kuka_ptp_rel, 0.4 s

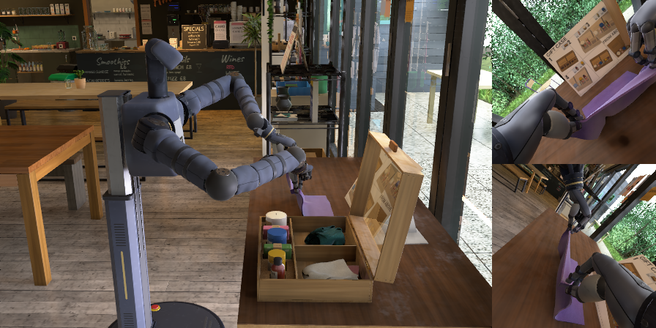R joints 68 41 -72 93 104 -50 -40, 553 -56 126, 6 26 -96, 20 94 26, 1, tips 16 37 126, 24 52 126, 5 53 126, -10 43 56, -22 42 51. L joints 112 48 -125 126 37 -58 94, 534 159 151, 21 -3 -98, -97 10 -21, 0, tips 15 -39 125, 24 -49 125, 7 -51 126, -10 -43 56, -22 -41 51. Torso joints 684. Base. Camera 458 -1743 743, -5 95 -30, 100 5 -2

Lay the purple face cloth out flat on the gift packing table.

R: PTP_REL {A1 -2.71, A2 1.44, A3 -1.51, A4 3.45, A5 -2.63, A6 2.13, A7 0.72}
R: GRIP(0.0)
L: PTP_REL {A1 -6.05, A2 1.46, A3 1.16, A4 3.39, A5 -5.49, A6 -3.66, A7 2.25}
SET_torso({t1 1.0})
